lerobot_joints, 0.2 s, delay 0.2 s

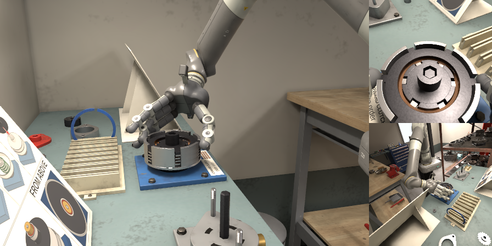R joints 17 40 -20 101 27 106 -92, 569 -73 78, 14 84 -53, 99 -16 1, 130, tips 0 -79 176, 30 95 177, 0 74 178, -30 99 175. Torso joints 690. Base. Camera 424 640 332, 16 -95 -29, -99 -16 -2
{"j1.pos": 17.4, "j2.pos": 40.0, "j3.pos": -20.2, "j4.pos": 100.5, "j5.pos": 27.4, "j6.pos": 106.5, "j7.pos": -91.8, "grip.pos": 85, "thumb_x.pos": 0.0, "thumb_y.pos": -79.4, "thumb_z.pos": 175.8, "index_x.pos": 30.3, "index_y.pos": 94.6, "index_z.pos": 176.6, "middle_x.pos": 0.0, "middle_y.pos": 73.5, "middle_z.pos": 178.4, "ring_x.pos": -30.3, "ring_y.pos": 98.8, "ring_z.pos": 175.1, "t1.pos": 689.6, "forward.pos": 0.0, "left.pos": 0.0, "turn_left.pos": 0.0}

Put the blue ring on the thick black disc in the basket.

{"j1.pos": 17.4, "j2.pos": 40.0, "j3.pos": -20.2, "j4.pos": 100.4, "j5.pos": 27.3, "j6.pos": 106.6, "j7.pos": -91.7, "grip.pos": 96, "thumb_x.pos": 0.0, "thumb_y.pos": -85.2, "thumb_z.pos": 175.4, "index_x.pos": 30.3, "index_y.pos": 113.7, "index_z.pos": 165.6, "middle_x.pos": 0.0, "middle_y.pos": 83.4, "middle_z.pos": 178.5, "ring_x.pos": -30.3, "ring_y.pos": 114.5, "ring_z.pos": 165.2, "t1.pos": 689.5, "forward.pos": 0.1, "left.pos": 0.0, "turn_left.pos": 0.0}
